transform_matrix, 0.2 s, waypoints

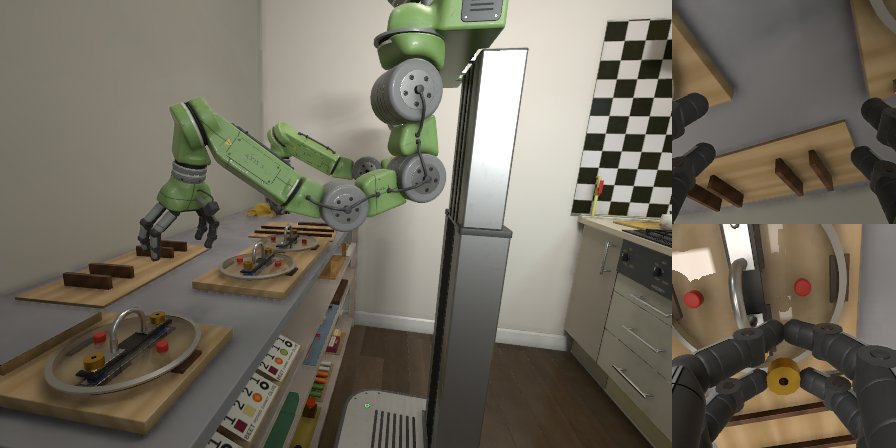R 483 -150 142, 1 -1 -100, 100 -7 1, 0, tips 18 -6 146, 18 7 146, -18 17 147, -18 -18 146. L 518 336 150, 32 -13 -94, 39 92 0, 96, tips 18 56 146, 18 -56 146, -18 -55 147, -18 56 147. Base. Camera 71 898 344, 20 -96 -22, -98 -21 3
right matrix: 0.073 0.997 0.008 0.483 0.997 -0.073 -0.006 -0.150 -0.006 0.009 -1.000 0.142; gripper: 0.000; thumb: 0.018 -0.006 0.146; index: 0.018 0.007 0.146; middle: -0.018 0.017 0.147; ring: -0.018 -0.018 0.146
left matrix: -0.866 0.386 0.318 0.518 0.362 0.923 -0.133 0.336 -0.345 0.000 -0.939 0.150; gripper: 0.096; thumb: 0.018 0.056 0.146; index: 0.018 -0.056 0.146; middle: -0.018 -0.055 0.147; ring: -0.018 0.056 0.147
base: 0.000 0.000 0.000

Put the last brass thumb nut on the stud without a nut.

right matrix: 0.039 0.999 0.000 0.469 0.999 -0.039 0.003 -0.099 0.003 0.000 -1.000 0.142; thumb: 0.018 -0.005 0.145; index: 0.018 0.004 0.144; middle: -0.018 0.012 0.145; ring: -0.018 -0.013 0.145
left matrix: -0.866 0.386 0.318 0.518 0.362 0.922 -0.133 0.336 -0.345 0.000 -0.939 0.150; middle: -0.018 -0.056 0.147; ring: -0.018 0.055 0.147
